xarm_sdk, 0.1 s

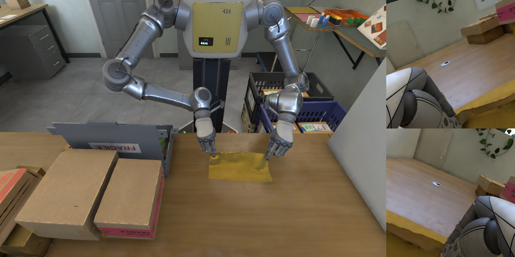R 585 -12 54, 30 23 -93, 95 -7 29, 0, tips 17 44 136, 18 55 136, 7 48 68, -11 46 60. L 596 207 58, 24 -29 -92, -96 9 -28, 0, tips 17 -44 136, 18 -58 136, 7 -49 67, -11 -47 60. Base. Camera 1099 -71 682, -72 -3 -69, -3 100 -1
right.set_servo_cartesian([585.3, -11.6, 53.8, 162.6, -14.1, 90.2])
right.set_gripper_position(0)
right.move_thumb(17.2, 43.8, 136.1)
right.move_index(18.0, 55.1, 135.6)
right.move_middle(6.6, 48.2, 68.0)
right.move_ring(-10.9, 46.4, 59.9)
left.set_servo_cartesian([595.6, 206.7, 57.7, -163.3, -15.1, -99.8])
left.set_gripper_position(0)
left.move_thumb(17.3, -43.5, 135.6)
left.move_index(17.6, -57.6, 136.2)
left.move_middle(6.9, -48.6, 67.4)
left.move_ring(-10.8, -46.8, 60.2)
base.move(0.0, 0.0, 0.0)

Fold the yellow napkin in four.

right.set_servo_cartesian([577.5, -11.4, 42.1, 161.2, -14.1, 90.1])
right.move_thumb(20.0, 70.5, 126.4)
right.move_index(21.8, 32.7, 126.0)
right.move_middle(6.6, 48.2, 67.9)
right.move_ring(-10.9, 46.4, 59.8)
left.set_servo_cartesian([586.8, 206.8, 46.9, -161.8, -15.3, -99.7])
left.move_thumb(19.3, -62.8, 128.8)
left.move_index(20.6, -39.3, 129.2)
left.move_middle(6.9, -48.6, 67.3)
left.move_ring(-10.8, -46.9, 60.2)
base.move(0.0, 0.1, 0.0)
